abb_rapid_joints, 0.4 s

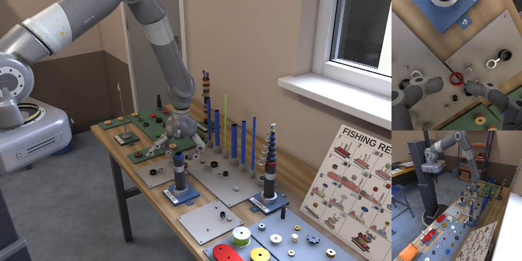R joints 12 58 4 101 -10 27 -131, 576 -69 57, -3 4 -100, -47 88 5, 35, tips 0 -34 161, 30 123 159, 0 25 158, -30 123 158. Torso joints 895. Base. Camera -266 -850 763, 68 57 -46, 63 -78 -4
MoveAbsJ [12.1,57.9,4.1,100.8,-10.5,26.9,-131.2], vmax, fine, tool0;
g_MoveTo 35.2;
Set_thumb [0.0,-34.0,160.8];
Set_index [30.3,122.6,158.6];
Set_middle [0.0,24.6,158.3];
Set_ring [-30.3,123.3,158.3];
Set_torso [894.7];
Set_base [0.0,0.0,0.0];

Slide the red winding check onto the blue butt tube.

MoveAbsJ [10.7,61.0,4.3,97.3,-11.3,27.1,-131.3], vmax, fine, tool0;
g_MoveTo 38.9;
Set_thumb [0.0,-32.9,157.8];
Set_index [30.3,124.5,156.8];
Set_middle [0.0,30.0,159.8];
Set_ring [-30.3,124.8,156.7];
